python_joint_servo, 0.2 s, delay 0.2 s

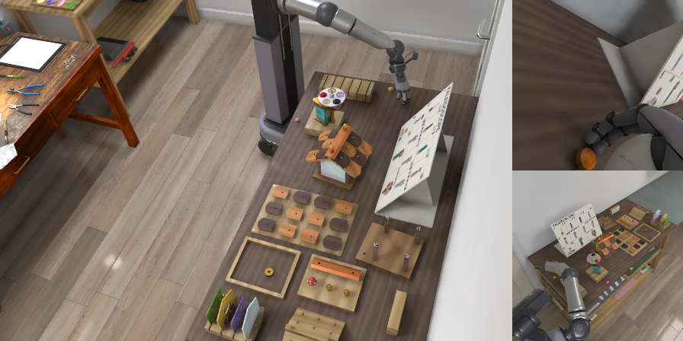R joints 107 21 35 63 -93 -53 95, 658 -231 13, 0 1 -100, 68 -74 0, 28, tips 13 19 104, 20 60 105, 5 59 106, -8 34 55. Torso joints 737. Base. Camera 1224 -1727 1527, -45 46 -77, 81 57 -13
arm.servo_j([1.866, 0.369, 0.617, 1.096, -1.616, -0.927, 1.654])
arm.gripper.move(0.028)
arm.move_thumb(0.013, 0.019, 0.104)
arm.move_index(0.020, 0.060, 0.105)
arm.move_middle(0.005, 0.059, 0.106)
arm.move_ring(-0.008, 0.034, 0.055)
torso.move(0.737)
base.move(0.000, 0.000, 0.000)

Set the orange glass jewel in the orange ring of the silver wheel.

arm.gripper.move(0.014)
arm.move_thumb(0.013, 0.026, 0.105)
arm.move_index(0.020, 0.052, 0.105)
arm.move_middle(0.005, 0.050, 0.105)
